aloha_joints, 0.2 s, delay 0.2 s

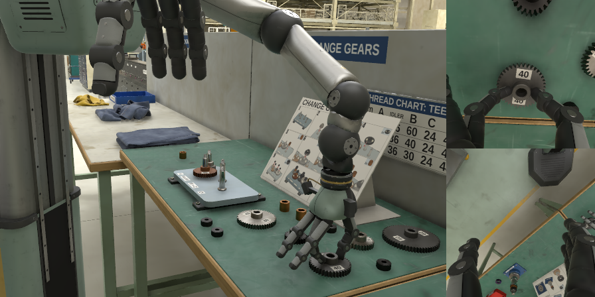R joints -5 122 11 129 -72 27 49, 375 -397 422, 0 0 -100, 0 100 0, 126, tips 0 -75 145, 23 74 147, 0 74 147, -23 74 147. L joints 68 10 -104 62 -64 -12 1, 544 61 30, 1 0 -100, 77 64 1, 27, tips 0 25 145, 23 -102 129, 0 -20 147, -23 -101 130. Torso joints 938. Base. Camera 553 -763 450, -27 93 -25, 96 28 2
[1.184, 0.177, -1.808, 1.080, -1.116, -0.205, 0.025, 0.22, 0.000, 0.025, 0.145, 0.023, -0.102, 0.129, 0.000, -0.020, 0.147, -0.023, -0.101, 0.130, -0.087, 2.132, 0.191, 2.260, -1.250, 0.475, 0.847, 1.00, 0.000, -0.075, 0.145, 0.023, 0.074, 0.147, 0.000, 0.074, 0.147, -0.023, 0.074, 0.147, 0.938, 0.000, 0.000, 0.000]

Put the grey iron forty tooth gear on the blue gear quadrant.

[1.189, 0.188, -1.804, 1.103, -1.124, -0.211, 0.036, 0.06, 0.000, -0.008, 0.129, 0.023, -0.093, 0.137, 0.000, 0.025, 0.118, -0.023, -0.092, 0.138, -0.086, 2.133, 0.192, 2.260, -1.251, 0.476, 0.847, 1.00, 0.000, -0.075, 0.145, 0.023, 0.074, 0.147, 0.000, 0.074, 0.147, -0.023, 0.074, 0.147, 0.938, 0.000, 0.000, 0.000]
